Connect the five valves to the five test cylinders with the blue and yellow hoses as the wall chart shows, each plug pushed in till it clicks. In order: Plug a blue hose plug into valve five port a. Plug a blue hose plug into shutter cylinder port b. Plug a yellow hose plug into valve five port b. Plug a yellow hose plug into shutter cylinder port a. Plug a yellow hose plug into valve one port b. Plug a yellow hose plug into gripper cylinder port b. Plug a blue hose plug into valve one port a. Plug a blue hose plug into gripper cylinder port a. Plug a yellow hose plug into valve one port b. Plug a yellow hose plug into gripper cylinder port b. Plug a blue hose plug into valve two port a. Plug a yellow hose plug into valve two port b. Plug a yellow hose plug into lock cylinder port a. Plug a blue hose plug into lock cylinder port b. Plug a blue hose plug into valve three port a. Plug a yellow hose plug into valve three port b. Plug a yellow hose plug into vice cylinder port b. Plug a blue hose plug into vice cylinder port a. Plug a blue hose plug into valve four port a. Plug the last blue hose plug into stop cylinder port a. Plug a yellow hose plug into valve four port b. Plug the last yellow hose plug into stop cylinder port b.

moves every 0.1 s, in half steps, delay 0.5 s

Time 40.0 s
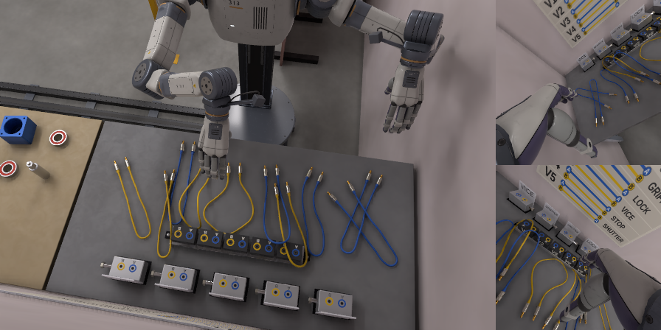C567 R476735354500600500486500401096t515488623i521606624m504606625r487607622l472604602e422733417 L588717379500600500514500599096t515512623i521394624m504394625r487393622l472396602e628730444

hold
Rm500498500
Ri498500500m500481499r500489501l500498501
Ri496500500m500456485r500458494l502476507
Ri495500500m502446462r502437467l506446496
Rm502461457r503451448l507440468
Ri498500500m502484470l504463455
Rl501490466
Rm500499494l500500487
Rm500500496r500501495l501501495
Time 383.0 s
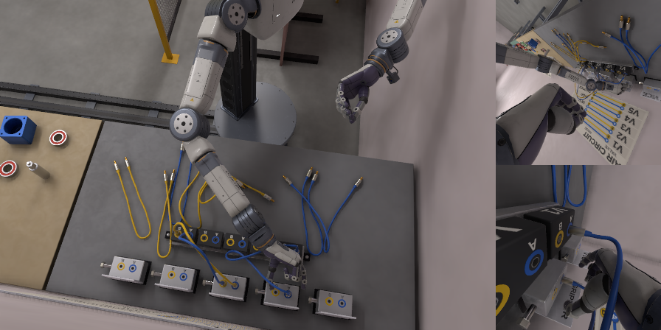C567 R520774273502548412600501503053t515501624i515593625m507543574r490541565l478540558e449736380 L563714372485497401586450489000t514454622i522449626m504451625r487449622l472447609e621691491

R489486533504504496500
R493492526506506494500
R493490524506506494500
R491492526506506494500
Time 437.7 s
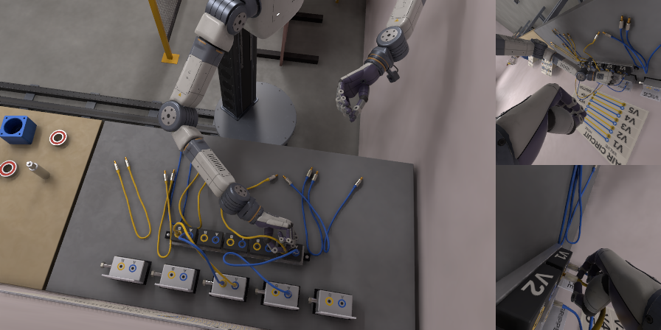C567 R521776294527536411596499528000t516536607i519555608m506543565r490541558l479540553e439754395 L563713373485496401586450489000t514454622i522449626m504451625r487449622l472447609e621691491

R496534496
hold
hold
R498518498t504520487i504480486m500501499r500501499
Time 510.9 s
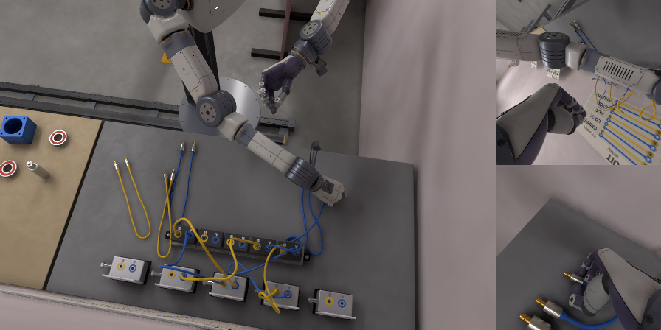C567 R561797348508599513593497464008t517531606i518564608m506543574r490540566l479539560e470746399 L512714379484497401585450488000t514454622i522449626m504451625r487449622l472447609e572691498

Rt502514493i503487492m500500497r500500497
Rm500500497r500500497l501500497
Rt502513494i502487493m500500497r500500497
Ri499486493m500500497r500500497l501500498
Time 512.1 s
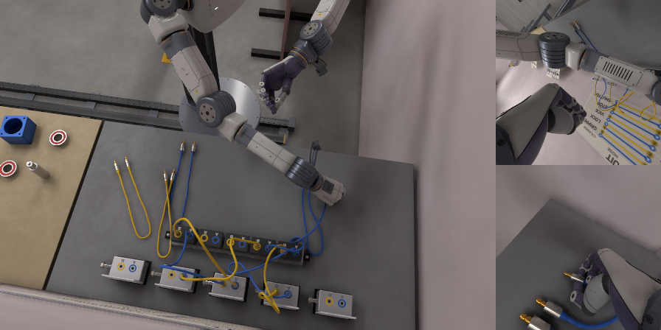C567 R561797348508599513593497464000t517536605i518558608m506544566r491540559l479539554e469746398 L512714379484497401585450487000t514454622i522449626m504451625r487449622l472447609e572691498

hold
R496480498t503515492i504484489r500501499l500501499
R490456497t503516491i504483488
R477432491t503517491i504482488r500502499
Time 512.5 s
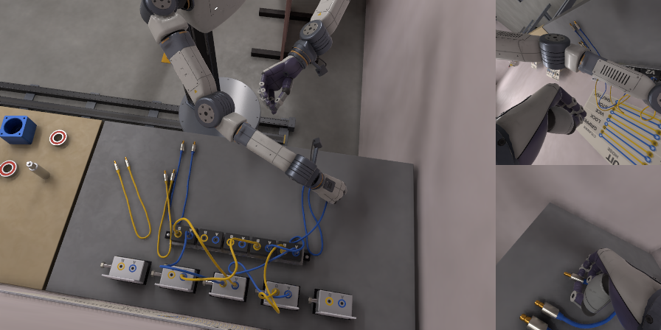C567 R561793348508599513593497464000t517536605i518558608m506544564r491541557l479540552e468745398 L512714379484497401585450487000t514454622i522449626m504451625r487449622l472447609e572691498

R465422490498500498500
R453412487492498496500
R445408485486496495500
R441408484482496493500e428494470
R437410482478496493500
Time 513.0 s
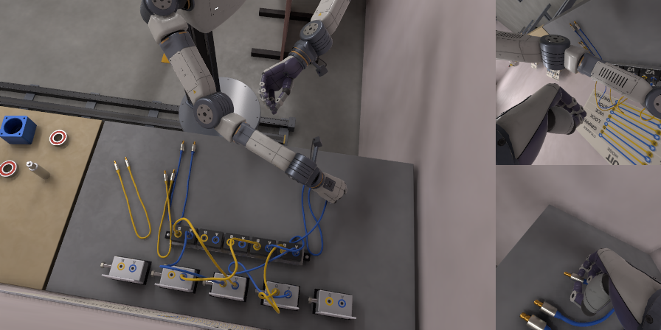C567 R560789348508599513593497464000t518536605i518558608m507545563r490542556l478542551e467745396 L512714379484497401585450487000t514454622i522449626m504451625r487449622l472447609e572691498

R433414482476496493500
R431414480473496492500
R429418478473496490500
R424420477471496490500
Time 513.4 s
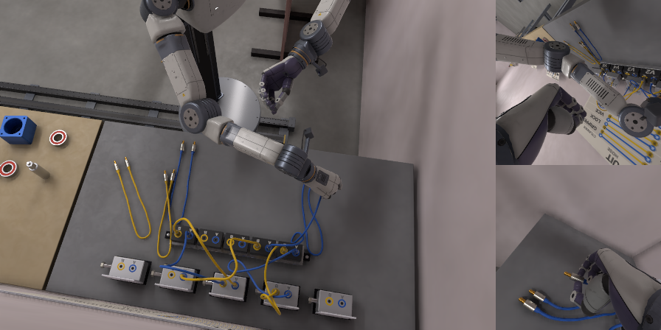C567 R551772345510599507593493465000t518536605i518558607m507545563r490543556l478542551e456745391 L512714379484497401585450487000t514454622i522449626m504451625r487449622l472447609e572691498

R422422477469496490500
R420426477469496490500
R418430475467494490500
R414434471467494490500
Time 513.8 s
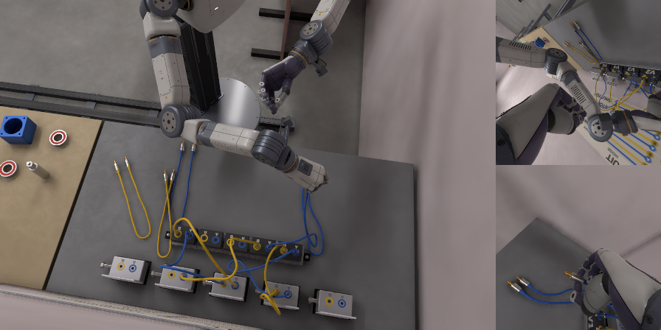C567 R538754341516598490593482469000t518536605i518558607m507545563r490543556l478542551e441743386 L512714379484497401585450487000t514454622i522449626m504451625r487449622l472447609e572691498

R412442469467496490500
R408446468465496490500
R408454466466494498500
R406458464468494506500
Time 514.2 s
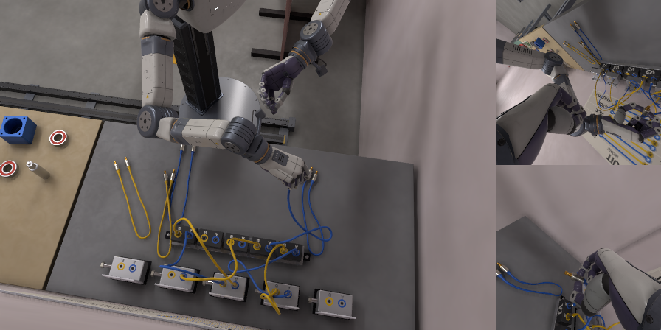C567 R523737335524592470592469477000t518536605i519558607m507545563r490543556l478542551e425741384 L512714379484497401585450487000t514454622i522449626m504451625r487449622l472447609e572691498

R405466462469494514500
R403474458469496518500
R401482456471496518500
R401486458471496518500e438466528
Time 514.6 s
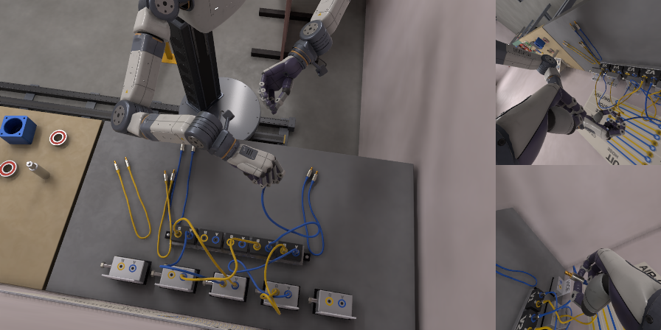C567 R505724329531581450590458490000t518536605i519558607m507545563r490543556l478542551e406737386 L512714379484497401585450487000t514454622i522449626m504451625r487449622l472447609e572691498

R399490456471496520500e454490527
R401496456473496520500
R399500452473496518500
R399502452475496516500
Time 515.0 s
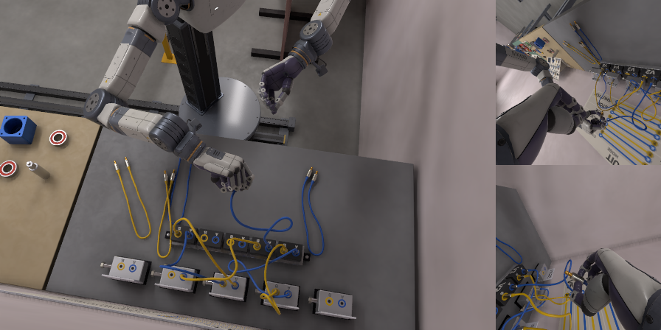C567 R485717320528570434593465502000t518536605i519558607m507545563r490543556l478542551e390729390 L512714379484497401585450487000t514454622i522449626m504451625r487449622l472447609e572691498

R399504454475496516500
R399506454477498515500
R401514452479498515500
R405526450481498513500
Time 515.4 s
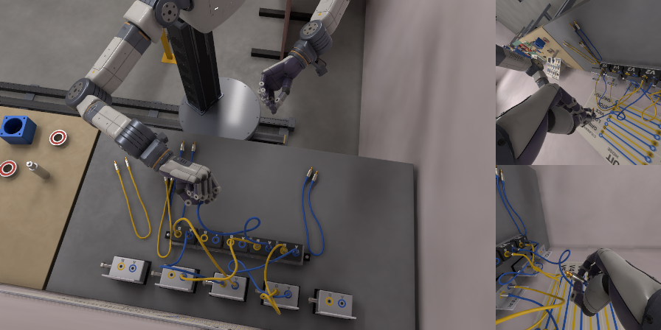C567 R464714311522558422597478511000t518536605i519558607m507545563r490543556l478542551e380726395 L512714380484497401585450487000t514454622i522449626m504451625r487449622l472447609e572691498

R417546451487498509500
R433568452492500506500
R455588457
R476600463498502502500e516530503
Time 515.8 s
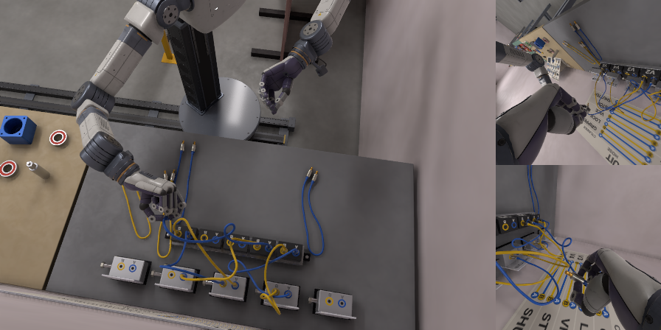C567 R444714301519546413598491517000t518536605i519558607m507545563r490543556l478542551e380734398 L512714379484497401585450487000t514454622i522449626m504451625r487449622l472447609e572691498

R490606471498502500500e520534505
R498608474e526536502
R503610478
R505612482
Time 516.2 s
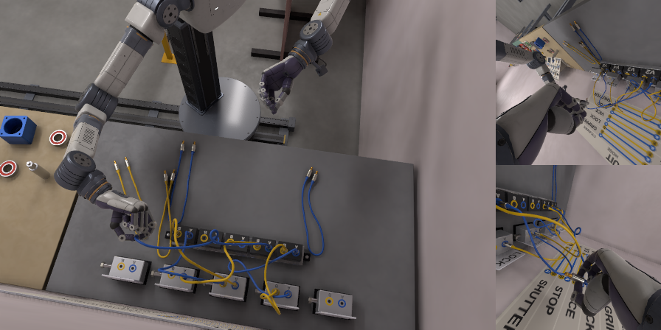C567 R426723291518539410598500519000t517536605i519558607m507545563r490543556l478542551e381738398 L512714379484497401585450487000t514454622i522449626m504451625r487449622l472447609e572691498

R503610486
R505602490
R521578489
R541550483
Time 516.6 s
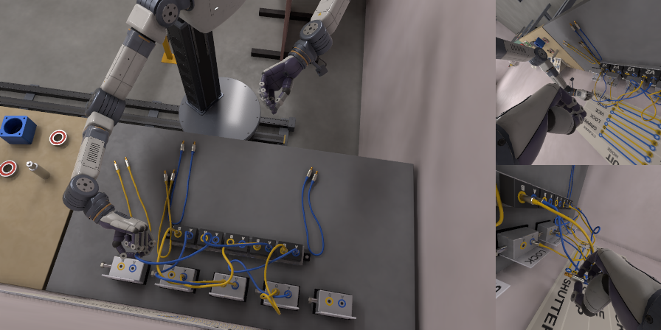C567 R423744284517537409598500519000t517536605i519558607m507545563r490543556l478542551e386744399 L512713379484497401585450488000t514454622i522449626m504451625r487449622l472447609e572691498

R551522481
R549506483
R539500488
R529498490
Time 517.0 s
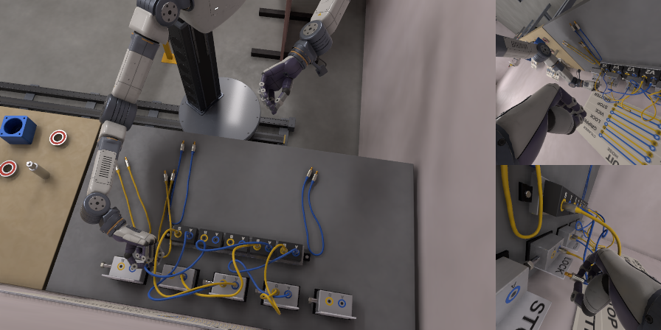C567 R424766281517537409598500519000t517536605i519558607m507545563r490543556l478542551e393751399 L512714379484497401585450488000t514454622i522449626m504451625r487449622l472447609e572691498

Rt503518490i504482489
R504500498
hold
hold
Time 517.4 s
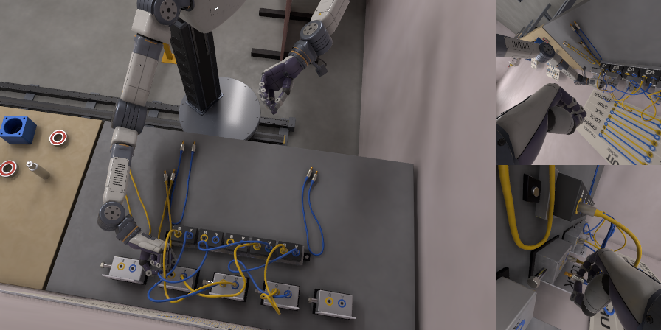C567 R433773277517537409598500519000t517536605i519558607m507545563r490543556l478542551e401752396 L512714379484497401585450488000t514454622i522449626m504451625r487449622l472447609e572691498

R498502498499500490500
R498504496497500478500
R498506494494500472500
R498508494494500474500
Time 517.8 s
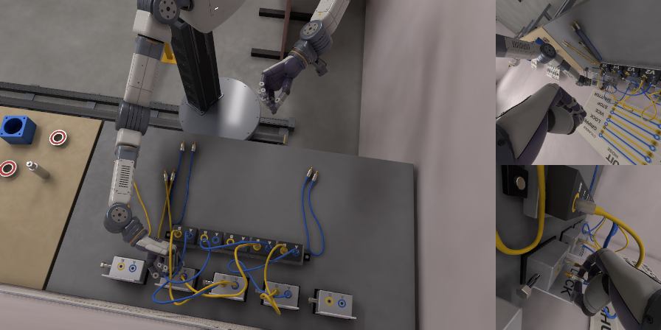C567 R437773276517537409598500519000t518536605i518558608m507545563r490543556l478542551e404752394 L512714379484497401585450488000t514454622i522449626m504451625r487449622l472447609e572691498

R498508496497500484500
R500510500
R500510502
R500512502
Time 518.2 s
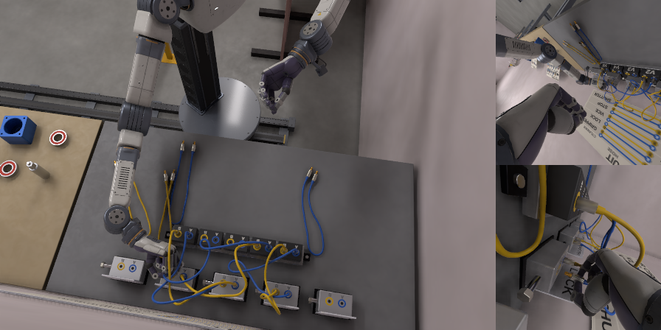C567 R437773276521534408598491519000t518536605i518558608m507545563r490543556l478542551e405752394 L512714379484497401585450488000t514454622i522449626m504451625r487449622l472447609e572691498

R500514502
R502512502
hold
hold
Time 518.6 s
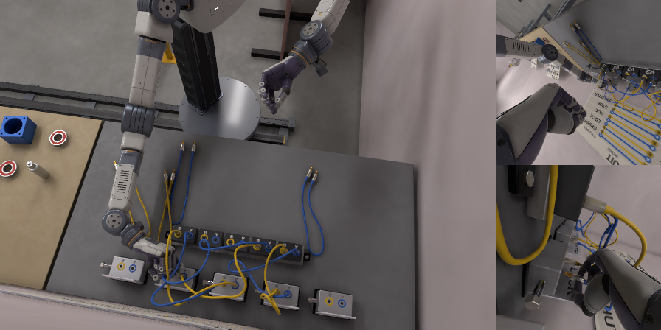C567 R436775275524530408597482519000t517536605i518558608m507545563r490543556l478542551e408752393 L512714379484497401585450488000t514454622i522449626m504451625r487449622l472447609e572691498

hold
R500504502507500512500t503519488i504481487
R502506504511500521500t503520488i504480487
R502508504514500527500
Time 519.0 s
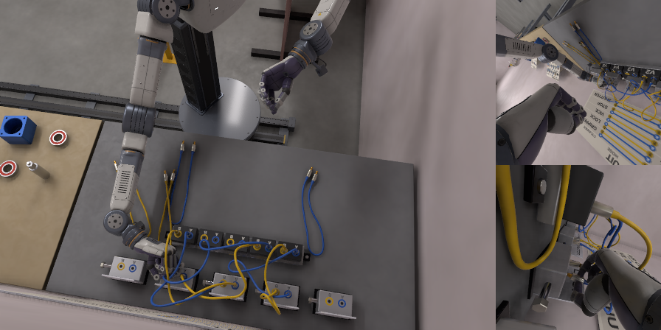C567 R437777275524530408597482519000t517536605i518558608m507545563r490543556l478542551e409752393 L512714379484497401585450487000t514454622i522449626m504451625r487449622l472447609e572691498

R502512504514498525500
R498516504509498517500
R498522502
R496526500
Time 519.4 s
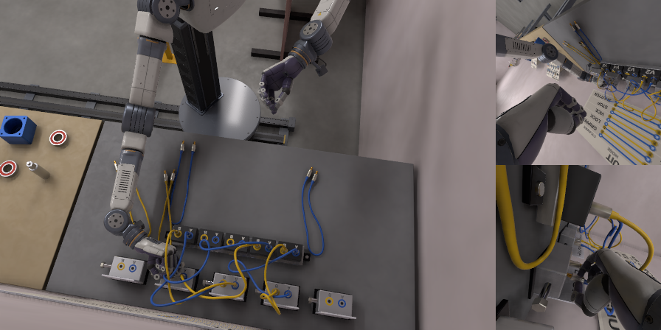C567 R437777276522534409597487519000t517536605i519558608m507545563r490543556l478542551e408752393 L512714379484497401585450488000t514454622i522449626m504451625r487449622l472447609e572691498

R496522498502500502500
R494526500502500502500
R492530498
R494536498
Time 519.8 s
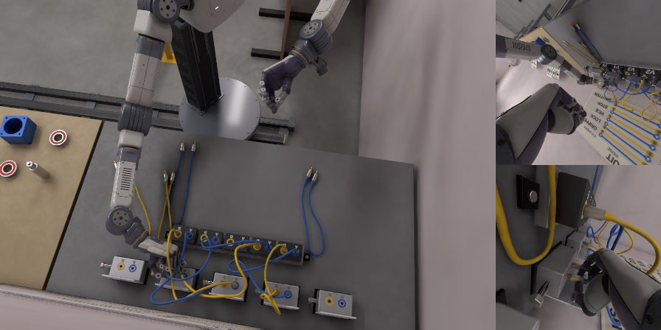C567 R437779277518543412598499519000t516537605i519558608m507545563r490543556l478542551e406751393 L512713380484496401585450488000t514454622i522449626m504451625r487449622l472447609e572691498

R494534498
R494532498
hold
hold
